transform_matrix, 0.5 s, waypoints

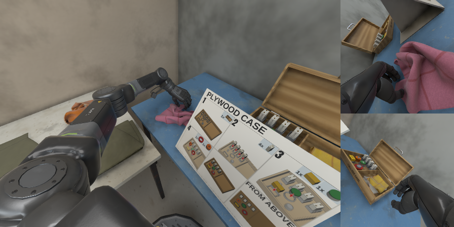R 384 -402 191, 42 8 -91, 89 15 42, 15, tips 15 32 125, 21 62 125, 4 62 125, -13 62 122, -27 64 109. L 609 347 18, 26 -4 -96, -7 100 -6, 30, tips 15 -24 124, 21 -69 125, 4 -69 125, -13 -70 122, -28 -72 109. Base. Head 35 42. Camera 98 48 561, 56 43 -71, 57 -82 -4
right matrix: -0.171 0.893 0.415 0.384 0.985 0.153 0.077 -0.402 0.005 0.422 -0.906 0.191; gripper: 0.015; thumb: 0.015 0.032 0.125; index: 0.021 0.062 0.125; middle: 0.004 0.062 0.125; ring: -0.013 0.062 0.122; little: -0.027 0.064 0.109
left matrix: -0.962 -0.074 0.263 0.609 -0.089 0.995 -0.042 0.347 -0.259 -0.064 -0.964 0.018; gripper: 0.030; thumb: 0.015 -0.024 0.124; index: 0.021 -0.069 0.125; middle: 0.004 -0.069 0.125; ring: -0.013 -0.070 0.122; little: -0.028 -0.072 0.109
base: 0.000 0.000 0.000
head: 0.609 0.732

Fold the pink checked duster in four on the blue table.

right matrix: -0.171 0.893 0.416 0.384 0.985 0.153 0.077 -0.401 0.005 0.423 -0.906 0.191
left matrix: -0.962 -0.074 0.264 0.609 -0.088 0.995 -0.042 0.347 -0.259 -0.063 -0.964 0.016; gripper: 0.020; thumb: 0.015 -0.029 0.124; index: 0.021 -0.064 0.125; middle: 0.004 -0.064 0.125; ring: -0.013 -0.064 0.122; little: -0.028 -0.066 0.109
